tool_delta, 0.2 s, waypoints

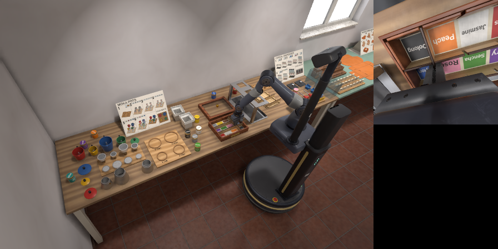R 460 1472 1438, 1 100 0, -89 1 -46, 5. Base. Camera 1510, 1 72 70, 100 -1 0

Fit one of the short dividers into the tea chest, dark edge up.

R500500501500500500519 B500500500
